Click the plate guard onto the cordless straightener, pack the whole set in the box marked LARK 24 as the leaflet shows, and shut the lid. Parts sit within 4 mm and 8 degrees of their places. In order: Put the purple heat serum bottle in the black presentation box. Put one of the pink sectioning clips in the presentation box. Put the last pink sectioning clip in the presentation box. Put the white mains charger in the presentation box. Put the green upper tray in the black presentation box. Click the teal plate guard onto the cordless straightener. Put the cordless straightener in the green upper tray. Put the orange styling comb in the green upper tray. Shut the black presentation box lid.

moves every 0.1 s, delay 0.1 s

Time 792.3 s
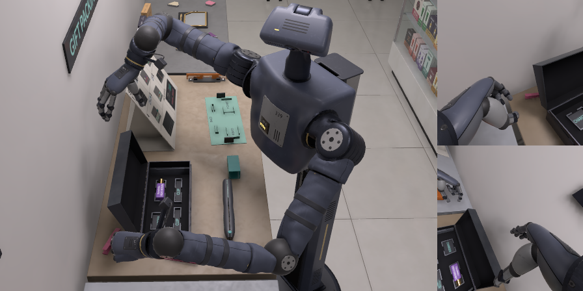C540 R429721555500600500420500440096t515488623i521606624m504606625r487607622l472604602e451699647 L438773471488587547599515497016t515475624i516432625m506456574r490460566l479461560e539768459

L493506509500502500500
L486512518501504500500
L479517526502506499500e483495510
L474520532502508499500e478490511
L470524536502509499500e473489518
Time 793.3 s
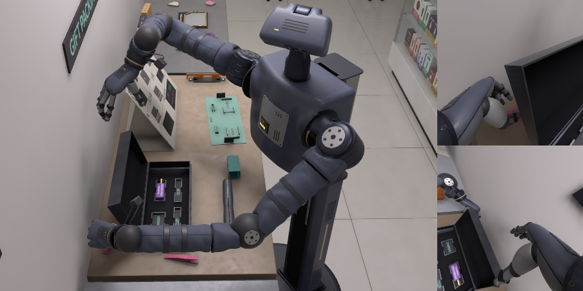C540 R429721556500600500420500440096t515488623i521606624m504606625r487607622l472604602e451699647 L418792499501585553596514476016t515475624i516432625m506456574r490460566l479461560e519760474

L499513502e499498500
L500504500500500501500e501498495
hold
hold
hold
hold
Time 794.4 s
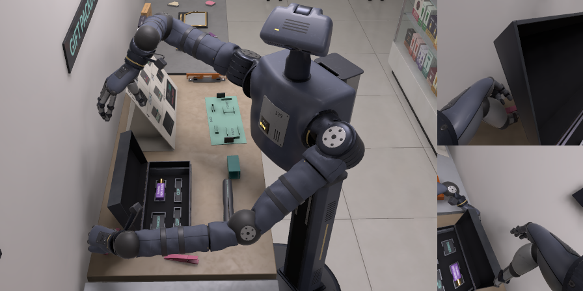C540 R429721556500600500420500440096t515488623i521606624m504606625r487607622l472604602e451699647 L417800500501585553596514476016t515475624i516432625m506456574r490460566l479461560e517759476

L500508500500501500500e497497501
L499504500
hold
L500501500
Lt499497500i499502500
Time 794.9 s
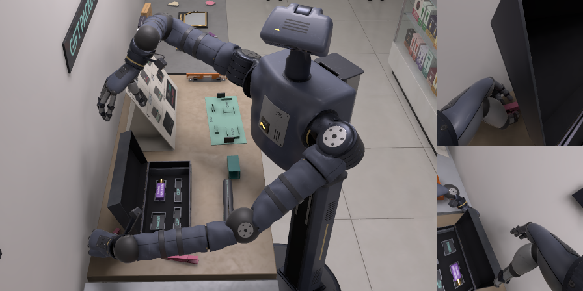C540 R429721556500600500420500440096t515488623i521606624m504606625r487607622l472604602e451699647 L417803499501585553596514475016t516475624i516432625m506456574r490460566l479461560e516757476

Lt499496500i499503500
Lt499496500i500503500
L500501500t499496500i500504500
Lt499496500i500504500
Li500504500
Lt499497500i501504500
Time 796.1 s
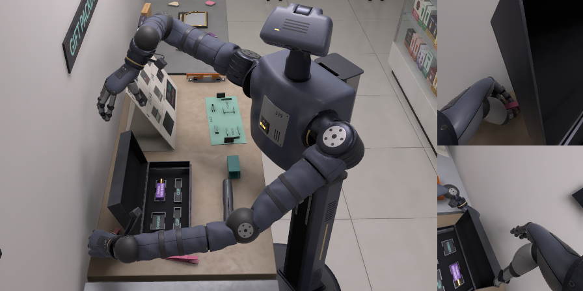C540 R429721556500600500420500440096t515488623i521606624m504606625r487607622l472604602e451699647 L417803499501585553596514475003t516467624i516441625m506456574r490460566l479461560e516757476

Lt500494498i501506498m500500497r500500497
Lm500500497r500500497l501499497
Lm500500497
Lm500500497r500500497l500500498
L500498500m500500497r500500497l500500498
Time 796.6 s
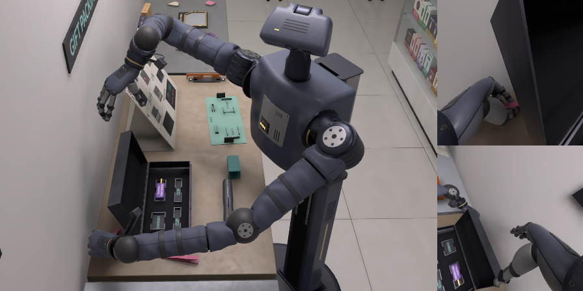C540 R429721555500600500420500440096t515488623i521606624m504606625r487607622l472604602e451699647 L417803499501585553596514475002t516466624i516441625m507456569r490460561l479460555e516757476

L500490500
L500480499500499500500m500500497r500499498l500499498
L500468497500498499500
L500458494500496499500
L498450486501489498500m500499498r499499499l500499499
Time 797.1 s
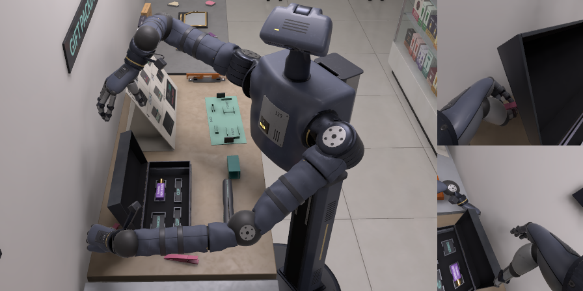C540 R429721556500600500420500440096t515488623i521606624m504606625r487607622l472604602e451699647 L417795499501585553596513477003t516466624i516441625m507456565r490459558l479460552e517757473

L498448477502481496500
L499449473502476495500t501491498i501508498r500499499l500499499
L502452475502474493500t501489497i501510497r500499499
L511454488499474490500t501488496i501512496
L521455503495476487500t501486495i502514494r500499499
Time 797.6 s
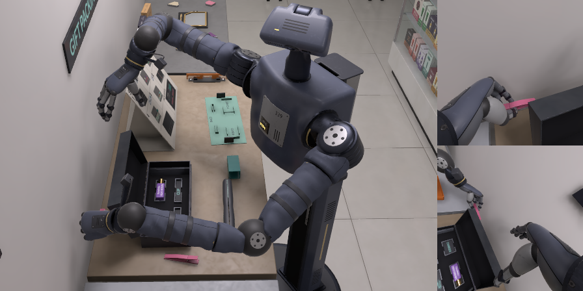C540 R429721555500600500420500440096t515488623i521606624m504606625r487607622l472604602e451699647 L416768488489584553599506512003t516466624i516441625m507455563r490458556l478458551e522752461

L530458518491480484500t502485495i503515494e494472489
L536463528490484482500t502484494i503516493
L539471536491489482500i503515494e483468503
L539480542493494484500e486464501
L538493546496499489500e493462494
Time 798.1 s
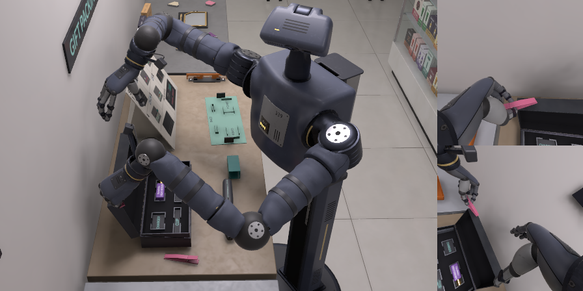C540 R429721556500600500420500440096t515488623i521606624m504606625r487607622l472604602e451699647 L432747497496593537587485546002t516465624i516442625m507455563r490457556l478458551e519738457

L536505548499504494500e498471493
L533519547502509499500e502495496
L528528547505512504500
L525535546507514506500
L523536545508515507500t502487496i501513495
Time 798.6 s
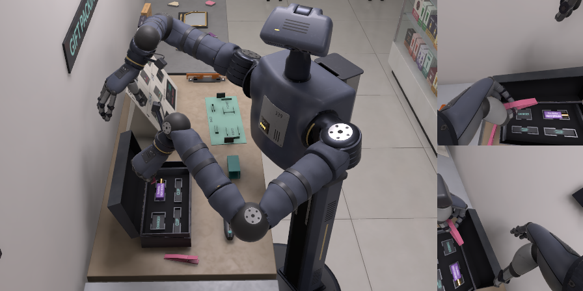C540 R429721556500600500420500440096t515488623i521606624m504606625r487607622l472604602e451699647 L451752522504593535590481539002t516465624i517442625m507455563r490457556l478458551e518731455

L522538544508515508500t502485495i501515494e513543508
L521539543509515508500t502487496i501513496
L519543539508513506500t502485495i502514495
L516547532507511505500t502484494i503515494
L510549521505508504500t502483494i503517493
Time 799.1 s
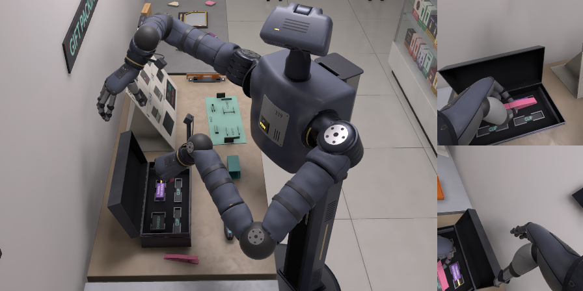C540 R429721556500600500420500440096t515488623i521606624m504606625r487607622l472604602e451699647 L462773546503588547599490511002t516465624i516442625m507455563r490457556l478458551e525753459

L505548510503504502500
L503540504e514517503
L501529501
L500516499t502485495i502514495
L500506499t501491498i501508498
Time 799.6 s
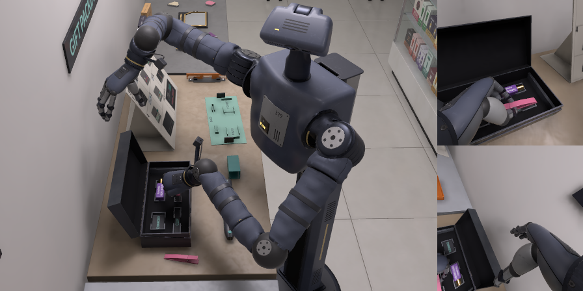C540 R429721555500600500420500440096t515488623i521606624m504606625r487607622l472604602e451699647 L465796552504586551600493503002t516465624i516442625m507455563r490457556l478458551e533765462

Lt501493498i501507498
hold
L500500500
hold
hold
L500500500499500501500
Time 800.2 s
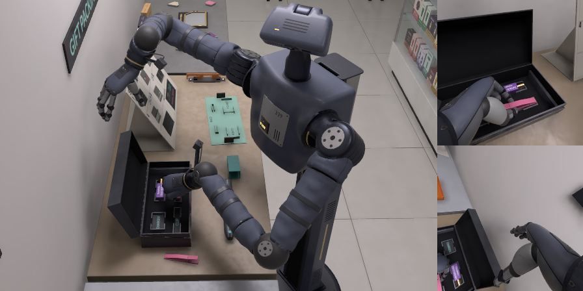C540 R429721555500600500420500440096t515488623i521606624m504606625r487607622l472604602e451699647 L465797552504586551600493503003t516466624i516441625m507455563r490457556l478458551e534766462

L500501500498499501500
L500502501497499501500
L500503501497499501500
L500504501498499501500
L500506501
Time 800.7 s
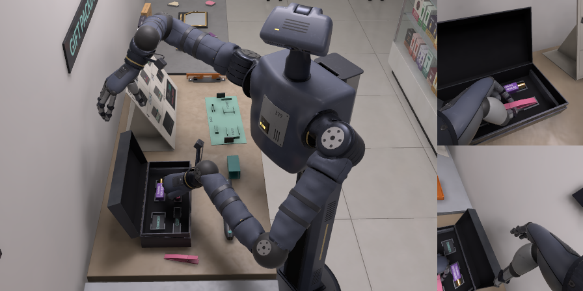C540 R429721556500600500420500440096t515488623i521606624m504606625r487607622l472604602e451699647 L465799552502588548600495505003t516466624i516441625m507455563r490457556l478458551e533766463

L500506501501500500500
L500506500502500500500
L500506499503500500500
L501505499504500500500
L501504498503500500500
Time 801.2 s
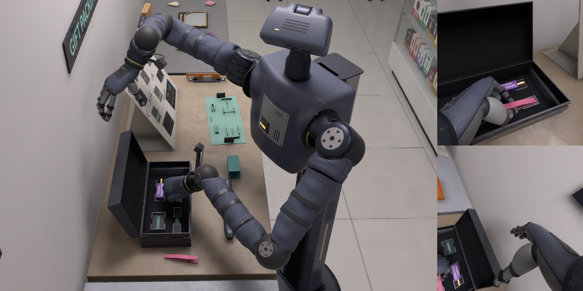C540 R429721556500600500420500440096t515488623i521606624m504606625r487607622l472604602e451699647 L465802553501586551600495505003t516466624i516442625m507455563r490457556l478458551e535768464

L501504498502500500500t501490497i501509497
Lt501488496i502511496
L500500500499500499500t501485495i502513495 B500500500
hold
hold
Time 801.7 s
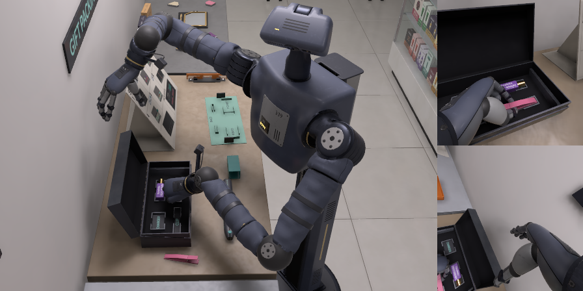C540 R429721556500600500420500440096t515488623i521606624m504606625r487607622l472604602e451699647 L465801553502585552600495504002t516466624i516442625m507455563r490457556l478458551e536769463

hold
L501500500
hold
Lt501492498i501507498
L500500500t500499500i500501500
L499499500t500501500i500499500
Lt500502500i500498500
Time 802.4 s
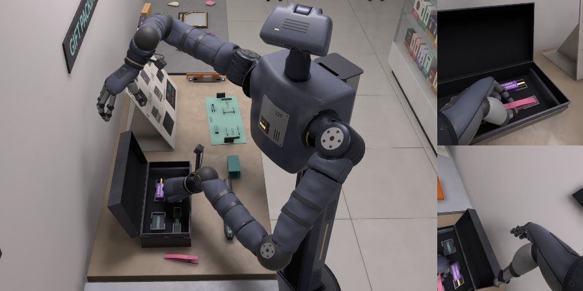C540 R429721556500600500420500440096t515488623i521606624m504606625r487607622l472604602e451699647 L465801553502585552600495505003t516466624i516441625m507455563r490457556l478458551e536768463

Lt500503500i499497500
hold
Li500498500m500500502r500501501l500501501
Lt500501500i500498500m500499504r500503503
Li500498500m500500505r500502506l501502505
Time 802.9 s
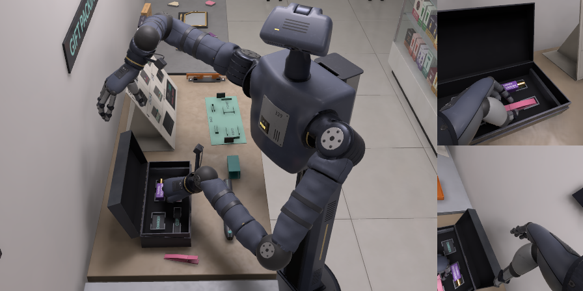C540 R429721556500600500420500440096t515488623i521606624m504606625r487607622l472604602e451699647 L464801553502585552600495505008t516470624i515438625m507455563r490458556l478459551e536768463

Lm500501506
Lm499501504r500500503l500501503
L500496500r500500502l500500502
L500486500t499501500m500500502r500500502
L501475498499498499500t499504500i499496500m500500502r500500502l500500502
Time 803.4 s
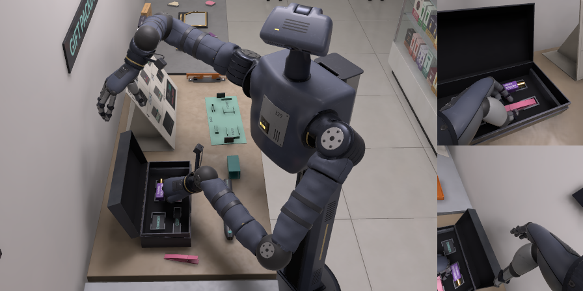C540 R429721556500600500420500440096t515488623i521606624m504606625r487607622l472604602e451699647 L464801553502585552600495505009t516470624i515436625m506456570r490460562l478461556e536768463

L502465492499495497500i500496500m500500502r500500502
L505462482499490494500t500503500i500497500m500500502r500500502l500500502
L509465467498482489500r500500502e494481486
L511472457497477486500m500500501
L509480451497474488500m500500501l501500501
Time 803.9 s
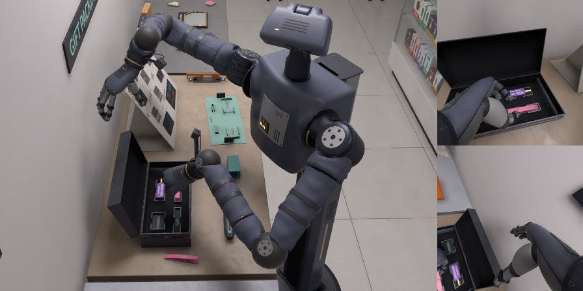C540 R429721556500600500420500440096t515488623i521606624m504606625r487607622l472604602e451699647 L466783545501586551597486521015t515474624i515432625m506456573r490460565l478461559e532761459

L507489450497472491500
L505496451495471494500
L503501451493471496500
L502505451492471498500e509496491
L503511451492471498500e510497491
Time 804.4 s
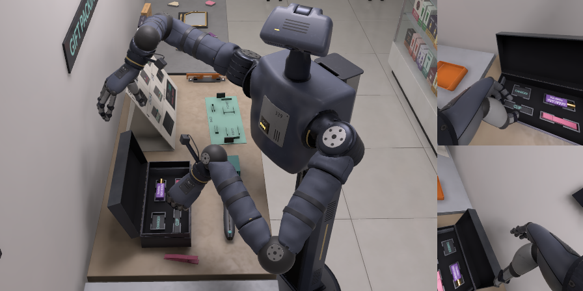C540 R429721555500600500420500440096t515488623i521606624m504606625r487607622l472604602e451699647 L470778518489590543571477567015t515474624i515432625m506456574r490460566l479461560e536758452

L505515450492471497500
L507520451493472496500
L507525456494476496500
L506529466495482497500
L504528481497490498500
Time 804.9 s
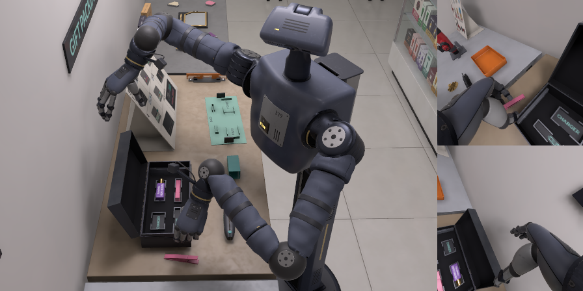C540 R429721555500600500420500440096t515488623i521606624m504606625r487607622l472604602e451699647 L472787491477595522527484595015t515474624i515432625m506456574r490460566l479461560e543759449

L502522493499496499500e506505500
L501512499
hold
L500500500
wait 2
L499505500
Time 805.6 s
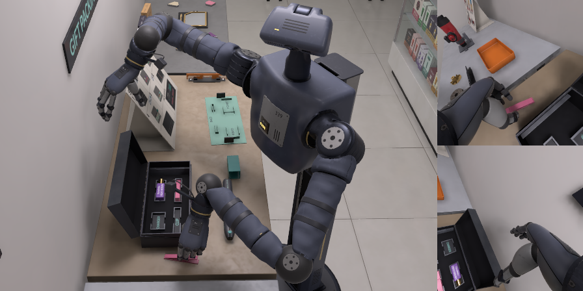C540 R429721556500600500420500440096t515488623i521606624m504606625r487607622l472604602e451699647 L473796486477596518518486597015t515474624i515432625m506456574r490460566l479461560e546761448

L499509500
L500512500
L500513500
L500512500
L500509500
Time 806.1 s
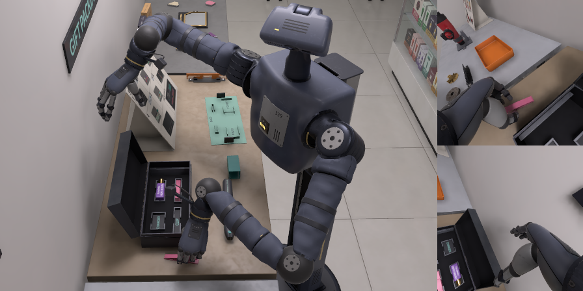C540 R429721556500600500420500440096t515488623i521606624m504606625r487607622l472604602e451699647 L473800486477596518518486597015t515474624i515432625m506456574r490460566l479461560e548763449

hold
L500501500
Lt500496500i500503500
Lt500495500i500504500
Li500504500
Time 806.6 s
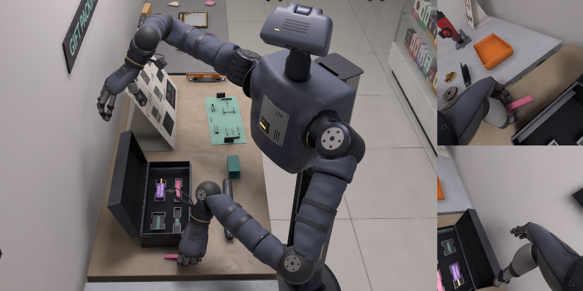C540 R429721556500600500420500440096t515488623i521606624m504606625r487607622l472604602e451699647 L473803486477596517518487597013t515472624i515433625m506456574r490460566l479461560e548764450

Lt500496500i500504500
Lt500496500i500504500
Lt500496500i500504500
Lt500496500i500505500
Lt500496500i500503500
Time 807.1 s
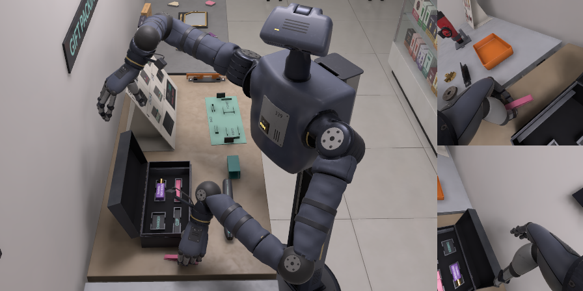C540 R429721556500600500420500440096t515488623i521606624m504606625r487607622l472604602e451699647 L473803486477596518518486597004t515467624i516439626m506456574r490460566l479461560e548764450

Lt500494498i501506498m500500499r500500499l500500499
Lt501488495i502512495m500500497r500500497l500500497
Lt502483493i503517493
Lt501489496i502511496m500500497r500500497l501500497
Lt500494498i501506498m500500497r500500497l501499498
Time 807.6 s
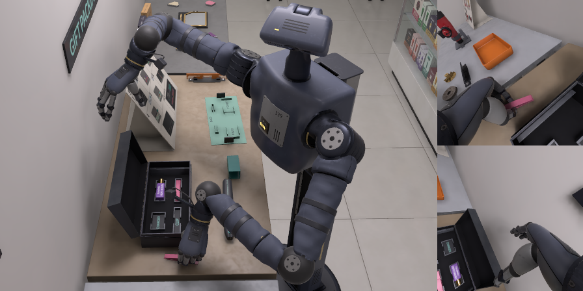C540 R429721556500600500420500440096t515488623i521606624m504606625r487607622l472604602e451699647 L473803486477596518518486597001t515464624i516441625m507456571r490460563l479461557e548764450

Lm500500497l501499498
Lm500500497r500500497l500500498
L500498500m500500497l500500498
L500491500m500500497r500500497l500500498
L500481500
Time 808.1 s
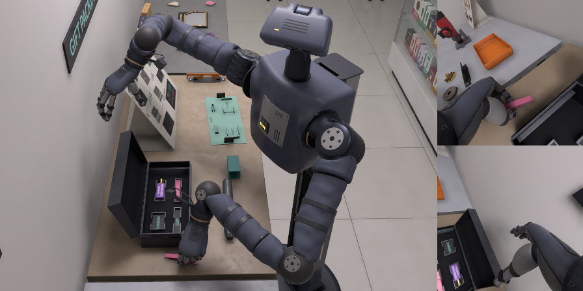C540 R429721555500600500420500440096t515488623i521606624m504606625r487607622l472604602e451699647 L473803486477596518518486597002t515465624i516440625m507456567r491460559l479460554e548764450

L500469502499505500500m500500497r499499498l500499498e493486493
L499460505499511500500e491480490
L498456509499519500500e493478487
L498457513499525501500t501494499r500498499l500499499e494477487
L498464521498528501500
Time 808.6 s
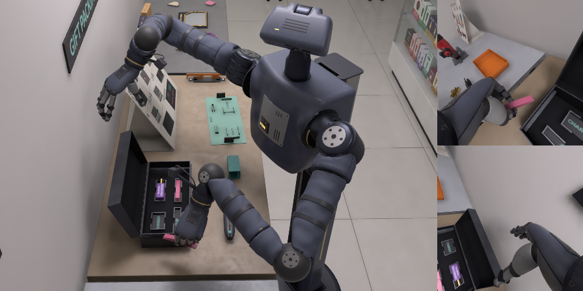C540 R429721556500600500420500440096t515488623i521606624m504606625r487607622l472604602e451699647 L472783489481596521538488592002t515465624i516440625m507456564r490459557l479459551e545756446

L497474530498529502500
L496486538498529502500
L496497542497528503500t501492498i501508498m500499499
L494508538498528502500t501493498i501507498
L493516532500529501500t501492497i501509497e499501502
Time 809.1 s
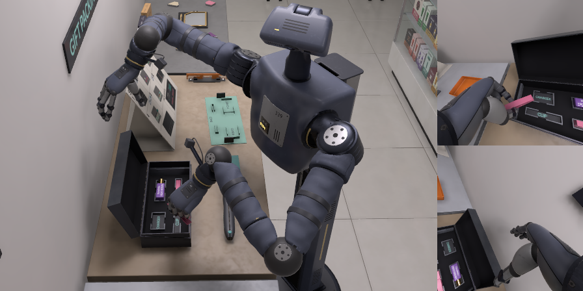C540 R429721556500600500420500440096t515488623i521606624m504606625r487607622l472604602e451699647 L471775508490597524580494559002t515465624i516440625m507455563r490458556l478458551e539750445

L492522525501529500500t502490496i502511496e503501500
L492526520501528500500t501488496i502512496e503503501
L492531517501525499500t501486495i502514495e503506501
L493533514501521499500t501485495i502515494e502508503
L496531509501513500500t502484495i503516494e504509504
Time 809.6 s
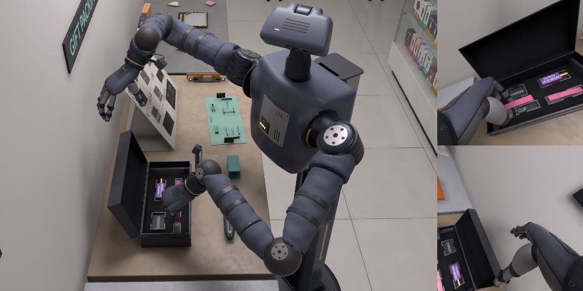C540 R429721555500600500420500440096t515488623i521606624m504606625r487607622l472604602e451699647 L467788520504597525599493512002t515465623i516441625m507455563r490458556l478458551e538751447

L499527503
L500516500500501500500
L501507499500500500500t501490497i501511497r500499499
Lt501494498i501507498
Li501507498
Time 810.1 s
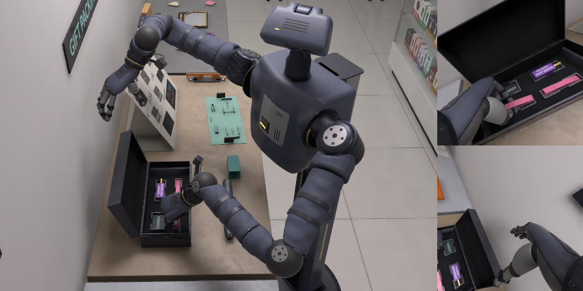C540 R429721555500600500420500440096t515488623i521606624m504606625r487607622l472604602e451699647 L466798522506597525600493504002t515464624i516440625m507455563r490457556l478458551e540755448

hold
hold
hold
L500500499499499499500
L500501499499498499500
L501501499501498499500
